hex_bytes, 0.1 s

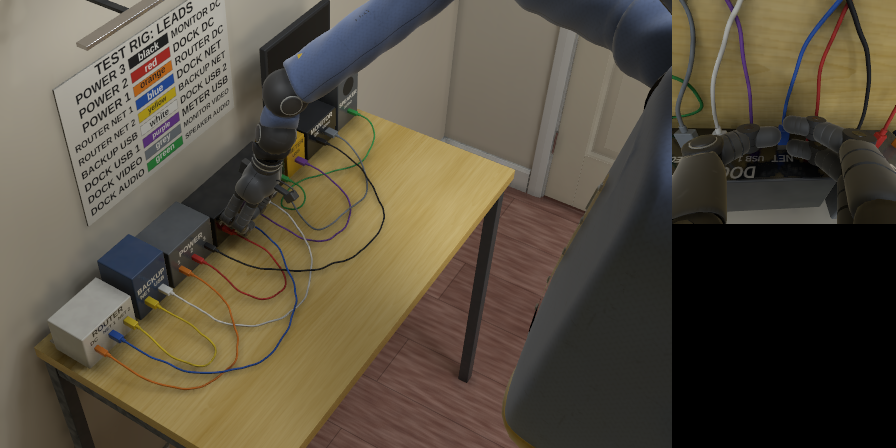R -184 1327 1389, -28 96 9, -53 -8 -84, 4, tips 0 -15 158, 15 8 161, -15 14 161. Base. Camera 1370, 0 69 72, 100 0 0

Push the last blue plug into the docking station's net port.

7EF7FF800800800800FFF800800800800800800800800800800800800
